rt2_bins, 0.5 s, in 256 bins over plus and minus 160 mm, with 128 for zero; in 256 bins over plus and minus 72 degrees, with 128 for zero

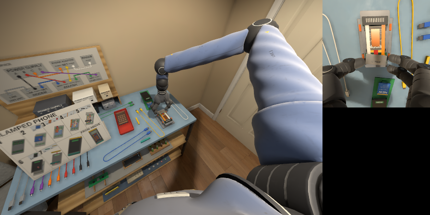R 697 -174 72, 0 1 -100, -18 98 1, 56, tips 0 -40 164, 15 39 166, -15 39 166. Base. Head -15 45. Camera 135 -26 694, 68 -17 -71, -25 -97 0

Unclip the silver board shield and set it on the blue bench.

0 129 128 117 128 128 125 161 128 128 128 128 128 128 128 128 128 128 128 128 128 128
